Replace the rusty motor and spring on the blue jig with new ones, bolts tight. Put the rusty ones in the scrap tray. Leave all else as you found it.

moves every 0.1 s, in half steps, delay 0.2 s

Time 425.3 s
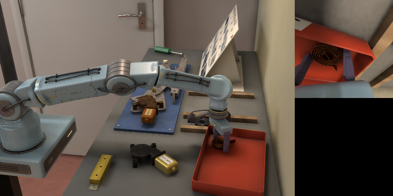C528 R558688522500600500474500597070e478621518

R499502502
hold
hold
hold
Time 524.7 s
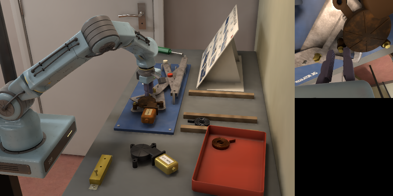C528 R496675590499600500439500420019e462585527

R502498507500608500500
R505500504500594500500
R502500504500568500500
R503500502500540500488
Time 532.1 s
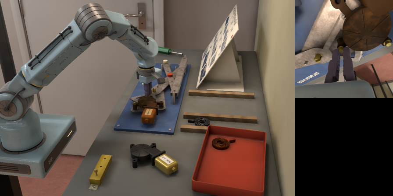C528 R496675590500600500442500418008e458580533

R500500500500530500500
R500500500500572500500
R499500502500598500500
R500500503500606500500e487488523
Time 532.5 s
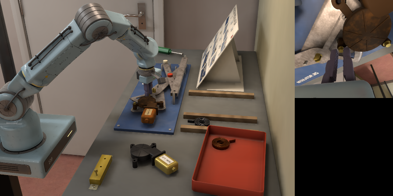C528 R496675590499600500430500428012e457579535

R503500502500600500500
R504500501498574499500
R502500501498546499488
R500500500500520500500
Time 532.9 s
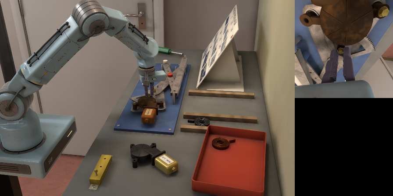C528 R497675590499600500400499495012e454576540

hold
R500500500500500500500
hold
hold
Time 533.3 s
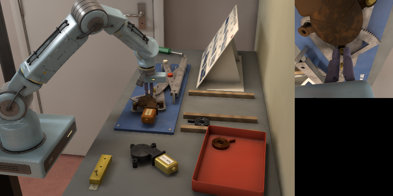C528 R497675590500600500400500509008e454576540

R501500498500486500500
R500500497500446500500
R501500496500412500500
R501500496500416500500
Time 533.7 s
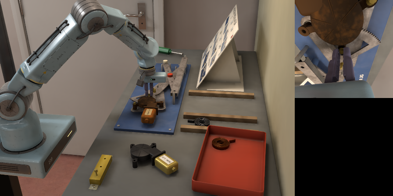C528 R497675590500600500400500505008e454576540

R502500497500438500500
R501500498500466500500
R500498500
R500496500
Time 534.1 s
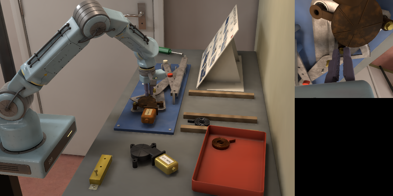C528 R497675590500600500413500450008e456578536

R500492500
hold
hold
hold
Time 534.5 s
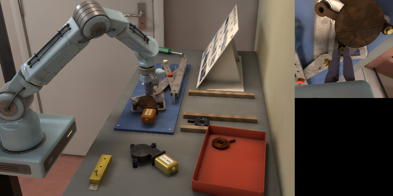C528 R497674589500600500416500446008e456578535

R500478500
R498454496
R491438475500506500500
R484438449500518500500e457456461
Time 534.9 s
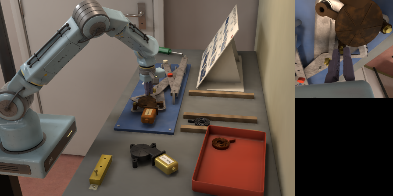C528 R497672590500600500416500446008e455577535

R475456432500550500500e450454461
R472482422500584500500
R469496407499598502500
R463498392500598500500
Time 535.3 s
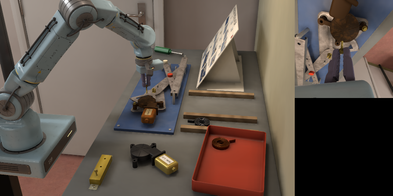C528 R494660580500600500407500462008e446568529

R459500387500594500500
R461500388500594500500
R462500386500596500500
R462500386500594500500
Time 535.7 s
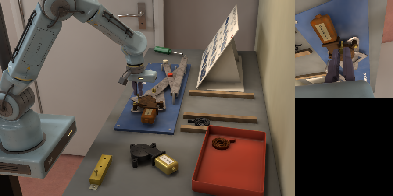C528 R485660555500600500410500543008e428556522

R460500385500596500500
R461500388499596502500
R461498388499594502500
R462500386500594500500
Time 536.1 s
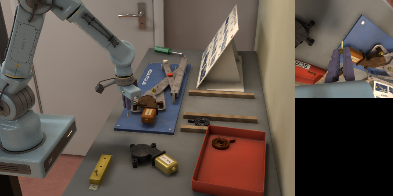C528 R476660530500600500462500593008e417552518

R460500385500596500500
R462500389500596500500
R468502404500596500500
R473508418499594502500
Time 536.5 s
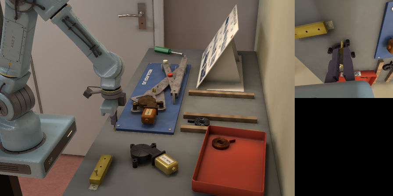C528 R468660508500600500525500597008e412550516

R474526426499570502500
R478546434500538500500
R486554456500516500500
R494548482
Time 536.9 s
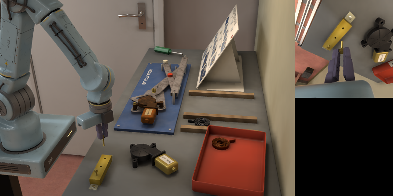C528 R462662489499600500579500562008e412551512

R498528496
hold
R499500502
hold
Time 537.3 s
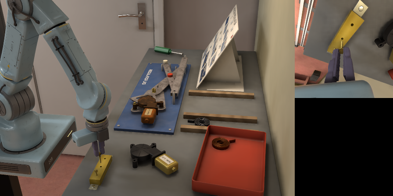C528 R460672483499600500583500556008e418554505

R500502500
R500506500
R500510500
R500512500
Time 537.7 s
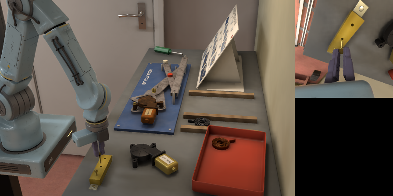C528 R460672483499600500583500556008e418555505

R500514500
R500514500
R500512500
R500508500
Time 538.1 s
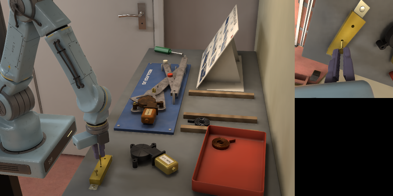C528 R460675483499600500583500556008e420556504

hold
hold
hold
R502506501
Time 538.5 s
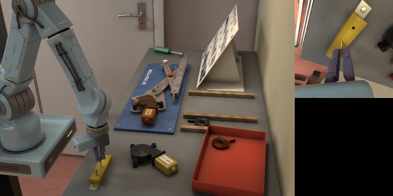C528 R460677483499600500583500556008e421556504

R502512501
R500514500
R500512500500500500510
R500508500500500500504
hold
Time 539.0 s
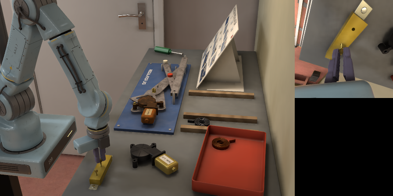C528 R460679483499600500583500556008e423557503

hold
hold
hold
hold
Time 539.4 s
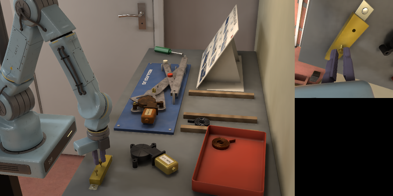C528 R460680483499600500583500556012e424558502

hold
hold
R502496501
R502490501
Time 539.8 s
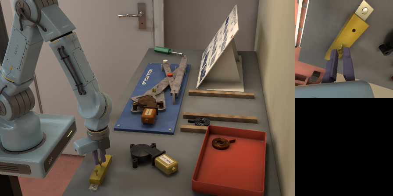C528 R460680483499600500583500556012e424558502

R502468501e474486507
R503450510
R511452547500496500500
R524466590500492500500
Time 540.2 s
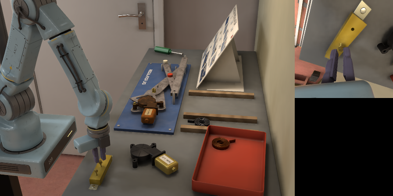C528 R460675483499600500583500556012e419555505

R529484612500490500500
R528496613500490500500
R530500615500490500500
R530500615500490500500
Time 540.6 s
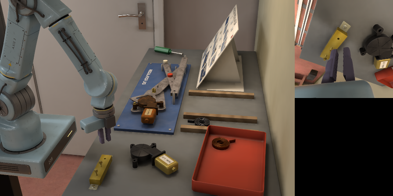C528 R464669500500600500580500560012e417552514

R528500616500490500500
R530500615503490500500
R531500616503490500500
R531502613500490500500
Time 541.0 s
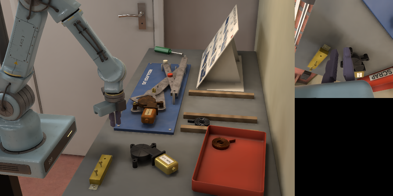C528 R471669525499600499575501566012e421553524

R530500615500488500500
R530500617500488500500
R530502615500488500500
R527504608501490498500e534524541
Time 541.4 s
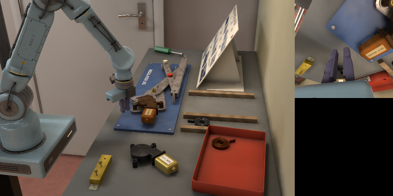C528 R477669550499600499570501572012e427555535

R520510579501494498500e529522531
R513516545e523518523
R507510521e511510511
Re503502502
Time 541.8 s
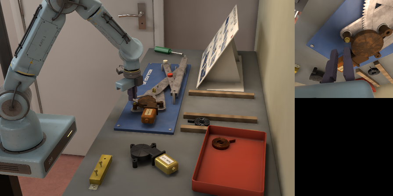C528 R483670572500600499564501576012e434560544

R498500499
hold
hold
R500504500
